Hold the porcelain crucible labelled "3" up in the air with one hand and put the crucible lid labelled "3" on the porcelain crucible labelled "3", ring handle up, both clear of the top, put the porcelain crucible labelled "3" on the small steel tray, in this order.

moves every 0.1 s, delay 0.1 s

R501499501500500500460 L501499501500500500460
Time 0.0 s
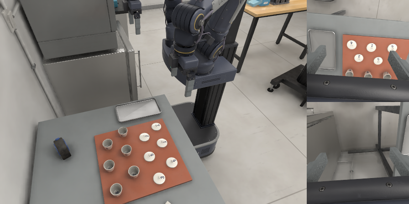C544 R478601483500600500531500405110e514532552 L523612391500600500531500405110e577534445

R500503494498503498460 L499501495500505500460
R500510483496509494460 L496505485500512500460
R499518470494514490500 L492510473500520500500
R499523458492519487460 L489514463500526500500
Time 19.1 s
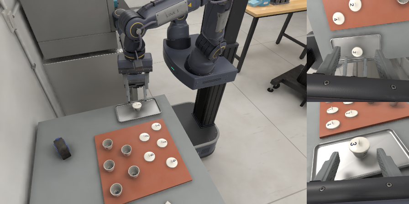C544 R481661422511542410401502489065e452616547 L485619394500600499401500489060e551541428

hold
R498501500
R497501500500500500525
R498501495
R497501500
R498499502
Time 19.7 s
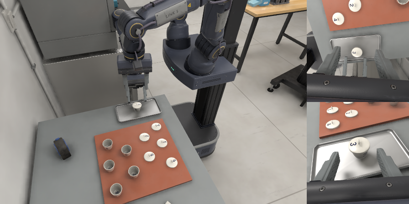C544 R480662421511543410401502489065e451616546 L484619393500600500401500489060e552541428

R498499503 L500498503
hold
L500499502
R501499501
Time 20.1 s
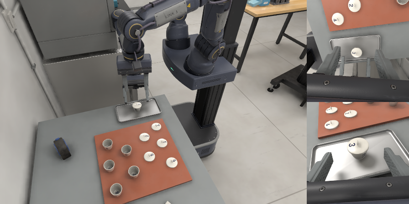C544 R480662421511543410401501489090e451616547 L484619394500600500401500489060e552541428

R503499498
R505499495
R506499493
hold
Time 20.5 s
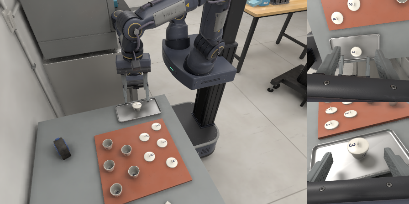C544 R481662420511543410401502489090e452617544 L483619394500600499401500490060e552541428

R503499499 L502499500
hold
hold
R501490496503500501500
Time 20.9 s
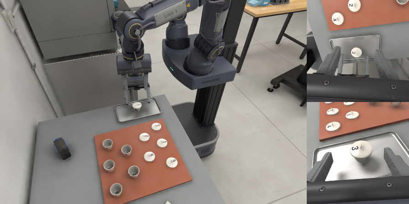C544 R482662419511543410401502489090e452617544 L484619394500600500401500489060e552541428

R502481491506500501500
R502478492506500501500 L501499501
R501483497505500501500
R500485500504500501500
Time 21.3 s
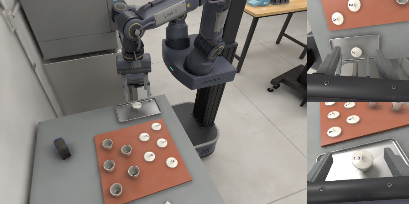C544 R482656416510549413401501489090e456597537 L484619394500600500401500489060e552541428

R501486500504500501500
R502486500504500501500 L501499501
R504489500505500501500
R501485500505500501500
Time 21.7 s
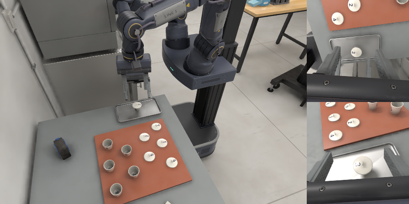C544 R483650415510555417401501489090e467577530 L484619394500600500401500489060e552541428

R499475500505501502500
R498470502505501502500
R499482503505500501500
hold
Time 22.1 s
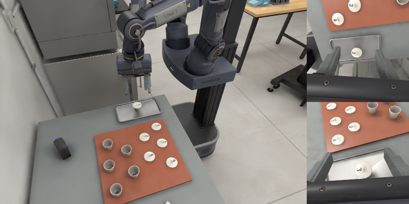C544 R483641415509560420401500489090e493555521 L484619394500600500401500489060e552541428

hold
R500501502
hold
hold
